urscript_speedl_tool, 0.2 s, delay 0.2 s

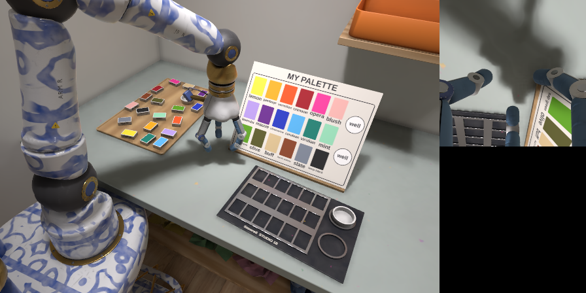R 18 484 597, 1 100 0, 82 -1 58, 56, tips 0 -36 147, 31 18 147, -31 18 147. Base. Camera 540, 2 64 77, 100 -4 0

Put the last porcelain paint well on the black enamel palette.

speedl(in_tool([0.210, 0.033, 0.001, 0.00, 0.00, -0.02]), a=5)
rq_move(155)
set_thumb([0.000, 0.000, 0.000])
set_index([0.000, 0.000, 0.000])
set_middle([0.000, 0.000, 0.000])
set_base([0.000, 0.000, 0.00])
